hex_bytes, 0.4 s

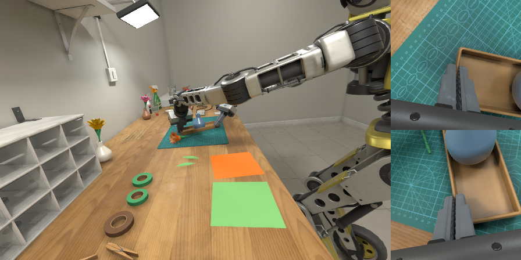R 86 287 908, -66 70 -27, -37 0 93, 3. L -113 286 865, -20 85 49, 93 0 37, 3. Camera 313, -3 32 95, 99 11 0

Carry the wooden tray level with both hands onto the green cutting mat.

7FA7FA816800800800BF57FE8038108017FB7F7BF0
